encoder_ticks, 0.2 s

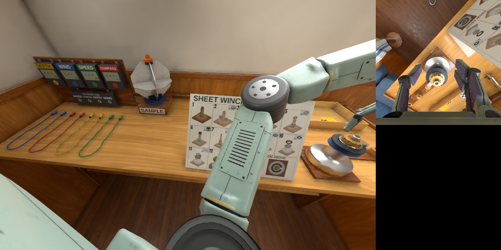R joints -2 113 70 70 73 115 131, 665 -323 1090, 0 0 -100, 45 90 0, 75. Torso joints 602. Base. Camera 232 35 1338, 67 31 -67, 42 -91 0
2021,3335,2847,2849,2880,3358,3534,75,602,0,0,2048

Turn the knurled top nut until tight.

done
